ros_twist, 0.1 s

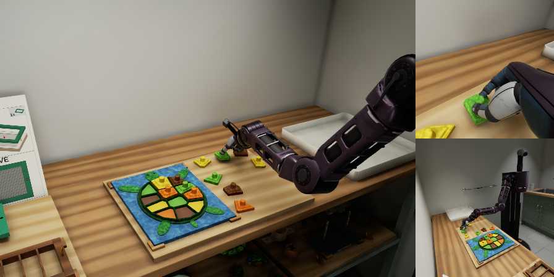R 223 -706 52, 47 -40 -79, -66 -75 0, 5, tips 14 26 104, 13 50 106, 5 37 57, -8 34 51, -18 34 47. Base. Camera 684 374 679, -31 -84 -45, -94 33 4

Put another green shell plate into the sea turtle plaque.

twist: {linear: {x: 0.006, y: -0.001, z: -0.005}, angular: {x: 0.00, y: 0.02, z: -0.71}}
gripper: {position: 0.000}
thumb: {thumb_x: 0.000, thumb_y: 0.000, thumb_z: 0.000}
index: {index_x: 0.000, index_y: 0.000, index_z: 0.000}
middle: {middle_x: 0.000, middle_y: 0.000, middle_z: 0.000}
ring: {ring_x: 0.000, ring_y: 0.000, ring_z: 0.000}
little: {little_x: 0.000, little_y: 0.000, little_z: 0.000}
cmd_vel: {linear: {x: 0.000, y: 0.000}, angular: {z: 0.00}}
